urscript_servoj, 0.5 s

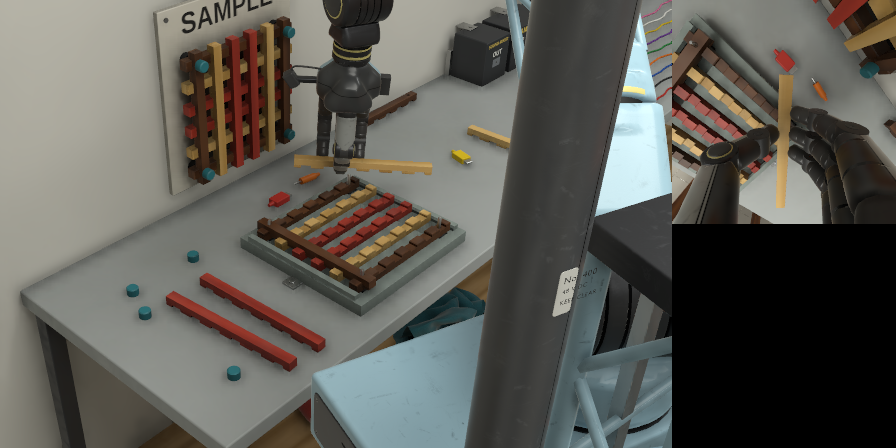R joints 22 43 15 99 -14 36 28, 761 -119 937, 8 3 -100, 89 -46 5, 11, tips 0 -18 176, 30 16 178, 0 16 178, -30 17 178. Torso joints 558. Camera -377 513 1676, 73 -40 -56, -47 -88 2
servoj([0.3793, 0.7486, 0.2695, 1.7221, -0.2404, 0.6321, 0.4823])
rq_move(236)
set_thumb([0.000, -0.018, 0.176])
set_index([0.030, 0.016, 0.178])
set_middle([0.000, 0.016, 0.178])
set_ring([-0.030, 0.017, 0.178])
set_torso([0.558])

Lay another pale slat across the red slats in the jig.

servoj([0.1364, 0.6320, 0.0796, 1.9832, -0.0789, 0.4389, 1.0428])
rq_move(255)
set_thumb([0.000, -0.009, 0.172])
set_index([0.030, 0.011, 0.176])
set_middle([0.000, 0.011, 0.176])
set_ring([-0.030, 0.012, 0.176])
